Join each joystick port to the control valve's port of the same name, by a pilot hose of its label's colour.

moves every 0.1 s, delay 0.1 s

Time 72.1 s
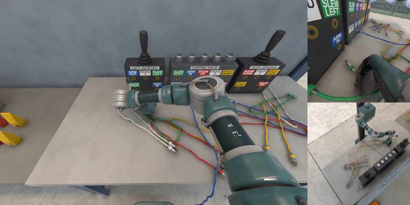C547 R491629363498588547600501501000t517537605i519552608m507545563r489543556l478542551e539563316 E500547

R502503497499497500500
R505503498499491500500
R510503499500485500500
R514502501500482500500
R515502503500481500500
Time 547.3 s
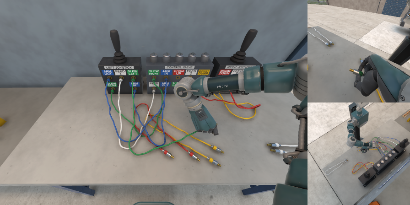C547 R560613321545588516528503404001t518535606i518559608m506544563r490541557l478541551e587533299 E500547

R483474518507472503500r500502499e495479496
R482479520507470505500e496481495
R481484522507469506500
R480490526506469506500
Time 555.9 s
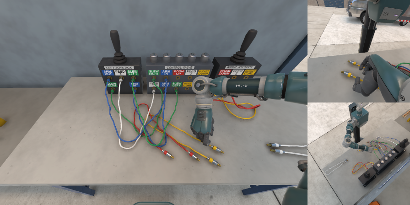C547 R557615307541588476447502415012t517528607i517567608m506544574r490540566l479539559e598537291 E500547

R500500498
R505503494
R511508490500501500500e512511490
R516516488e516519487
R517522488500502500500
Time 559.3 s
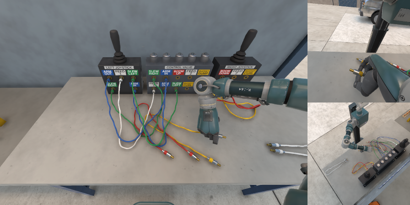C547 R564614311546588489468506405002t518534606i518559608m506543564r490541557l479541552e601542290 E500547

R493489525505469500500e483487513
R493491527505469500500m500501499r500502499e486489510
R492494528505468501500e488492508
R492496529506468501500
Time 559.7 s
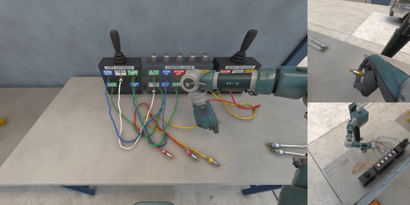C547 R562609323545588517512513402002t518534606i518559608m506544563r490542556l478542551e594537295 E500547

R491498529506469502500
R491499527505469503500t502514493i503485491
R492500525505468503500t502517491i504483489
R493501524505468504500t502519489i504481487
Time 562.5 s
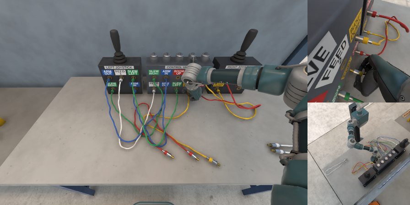C547 R547619379467584542592538497003t518534606i518558607m506545562r490544555l478543551e589541300 E500547

R499499503
hold
hold
R499498501500499500500
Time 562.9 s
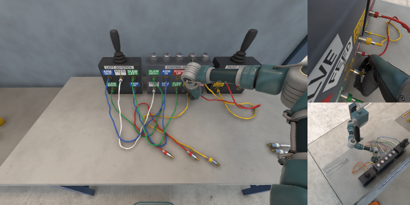C547 R547619381467584542592538497003t518534606i518558607m506545562r490544555l478543551e588541301 E500547

R499496502500498500500
R499495502500497500500
R500495502500497499500t502515492i503484490m500500501r500499500l501499500
R499496504t503518490i504482488
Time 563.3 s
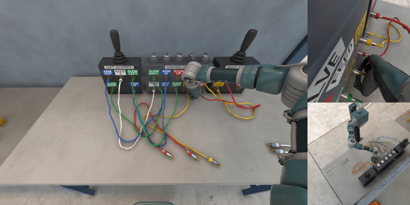C547 R547619381466584541593538499003t518534606i518559607m506545562r490544555l478543551e588541301 E500547

R497497507500499500500t503521488i504479486
R494497511t504523485i505477483
R494496512t504525483i506475481
R493494514t504526483i506474480
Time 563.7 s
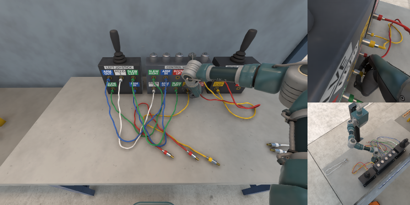C547 R547618383466585540593538500002t517535605i518559607m506545563r490543556l478542551e586541302 E500547

R493494515t505526482
R493495513
R493494512t507523484
R495494512
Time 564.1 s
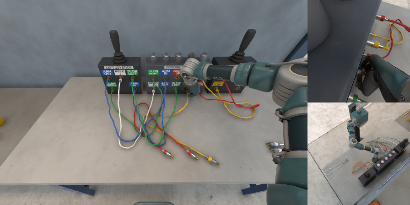C547 R546618386466585540593538499000t514538603i518561608m506545563r490543556l478542551e584542304 E500547

R496494510
R497495505
R497496501
R497496501
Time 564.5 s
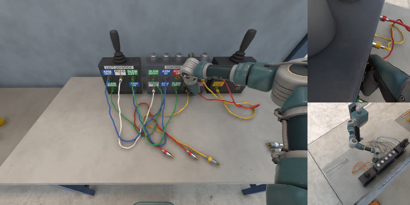C547 R546618387466585540593538499000t514538603i518562608m506545563r490543556l478542551e584542304 E500547

hold
hold
R498497500t503512493i503483491
R499498497t499500500i500499500
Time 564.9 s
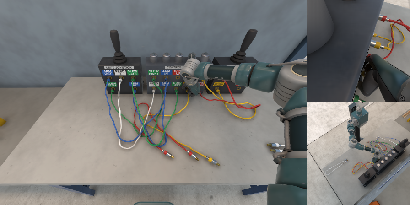C547 R547618386466585540593538500000t515538603i518562608m506545563r490543556l478542551e584542303 E500547

R499499497t499499500i499501500
R499498497t499499500
R499494496t500498499i499501499
R499487495t500497500i500501499
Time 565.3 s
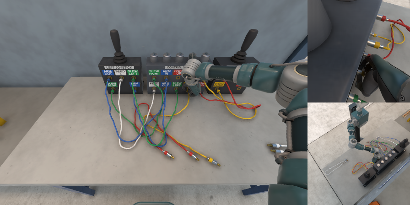C547 R547618385465585541593538500003t514536604i518564609m506545563r490543556l478542551e586541302 E500547

R498475493i500501499
R498466488e506482492
R497457480500502499500t501498501m500499502r500499502l500499501
R495453471500505499500t502497502i500499500m500499506r500499504l500498503
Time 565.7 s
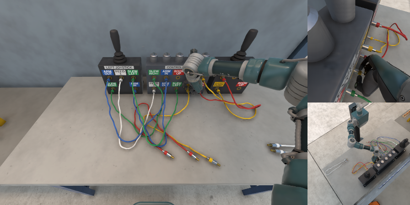C547 R547609382465584541593538501007t514533604i517566608m506545563r490543556l478542551e588537299 E500547

R491456461500515497500t502497502r500498507l500498506
R488465455500525496500t502498501m500500506l501499505
R486476455499533494500t501499501m500500506r500499503e482479505
R485486457498537494500r500500502l500500502e475483511
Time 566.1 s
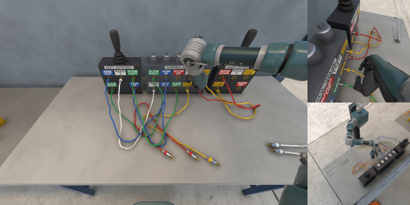C547 R544592368477585547592535482009t516530606i517565608m506544569r490541562l478540556e590527295 E500547

R485494460498539493500m500500504r500500502l500500502
R486500462497539493500e471494515
R487504464496540494500r500500502l500500502e469491513
R488506465495540495500e473494511
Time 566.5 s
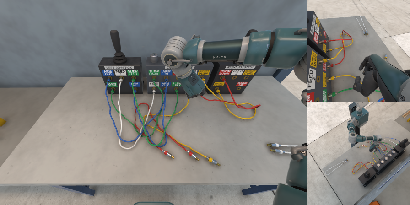C547 R540588351510587548572527436009t517530606i517565608m506544574r490541564l478540558e579521300 E500547

R488508466495540496500
R489511467494540497500
R489514468494540497500r500500501l501500500
R490516469493540498500
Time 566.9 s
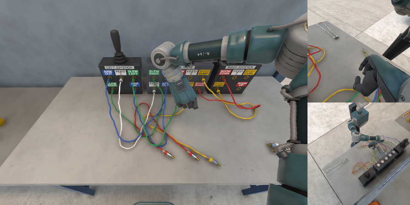C547 R537591336538588528527518405009t517530607i517565608m506544574r490541565l478540559e571521304 E500547

R490518468493539499500
R492519467494539500500
R493522465494538501500
R493525464494537502500
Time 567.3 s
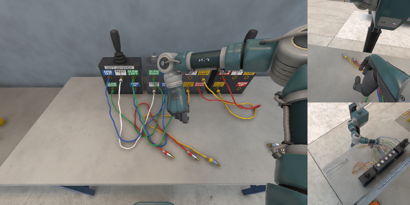C547 R534599322546588495472509405009t517530607i517565608m506544574r490541566l479540559e575527304 E500547

R494529463495530502500
R496530465497522501500
R499525473499512501500
R501518483
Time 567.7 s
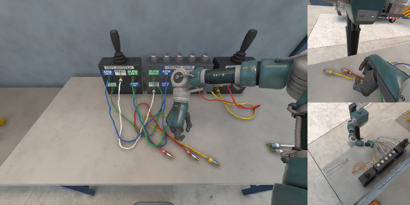C547 R531610307537588470434502425009t517530607i517565608m506544574r490541566l479540559e586534300 E500547

R500509492
hold
hold
hold
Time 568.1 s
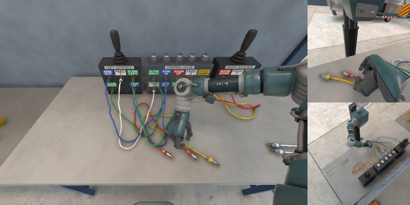C547 R531615302535588469431502428009t517530607i517565608m506544574r490541566l479540559e589537299 E500547

R505503493
R510509487500498500500e511511494
R514517484500494500500e513520494
R514522484500491500500
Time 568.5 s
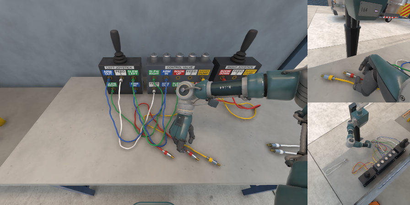C547 R534618299536588469432502426009t517530607i517565608m506544574r490541566l479540559e591538298 E500547

R510523488500492500500
R505520492500495500500
R502515496
R501510498
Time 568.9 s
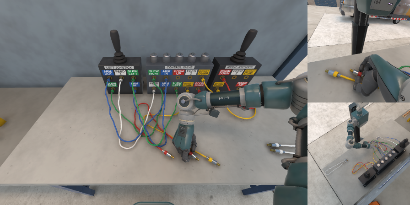C547 R538626295538588473440501420009t517530607i517565608m506544574r490541566l479540559e593544297 E500547

hold
R500504498t500499501
hold
Rt499499502
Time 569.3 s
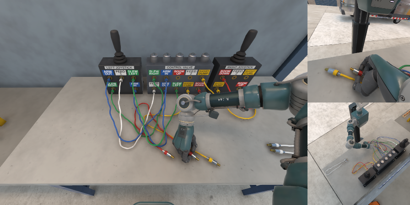C547 R539628296539588473440502420009t518530605i517565608m506544574r490541566l479540559e593545298 E500547

hold
Rt498498503
R501502497t499504502i501495500
R500499497
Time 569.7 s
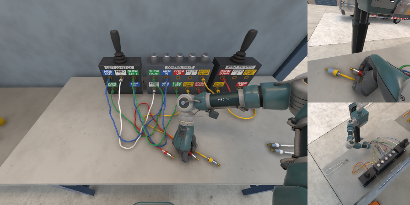C547 R539628296539588474440502420009t518530605i517565608m506544574r490541566l479540559e593545298 E500547

R500498497t499504501i500495500
Ri500495500
Rt501507496i502490495m500500499r500500499l500500499
Rt502519488i504480487m500500497r500500497l500500497
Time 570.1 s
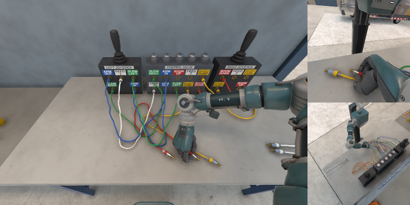C547 R539627295538588473440502420004t517533607i518560609m506544574r490541566l479540559e593545297 E500547

Rt505529479i507473478
Rt504529480m500500497r500500497
Rt504527481i506474479m500500497r499500497l501500498
Rt504524484i506476482m500500497l501501498
